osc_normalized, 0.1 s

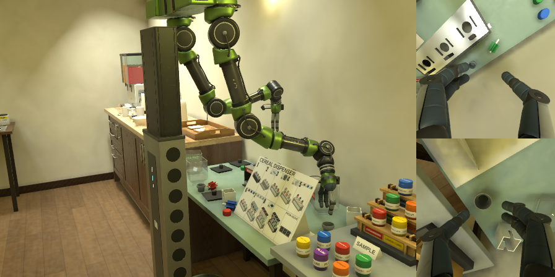R 433 -443 849, 0 0 -100, 39 92 0, 57, tips 0 -37 146, 12 37 147, -12 36 147. L 607 175 1070, 0 0 -100, 66 75 0, 57, tips 0 38 146, 12 -37 147, -12 -37 147. Base. Camera -622 -1592 1494, 40 89 -22, 91 -42 -4

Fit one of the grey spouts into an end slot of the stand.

[-0.006, 0.001, -0.007, 0.000, 0.000, 0.000, 0.10, 0.000, 0.000, 0.000, 0.000, 0.000, 0.000, 0.000, 0.000, 0.000, 0.000, 0.000, 0.000, 0.000, 0.000, 0.000, 0.08, 0.000, 0.000, 0.000, 0.000, 0.000, 0.000, 0.000, 0.000, 0.000, 0.000, 0.000, 0.000]
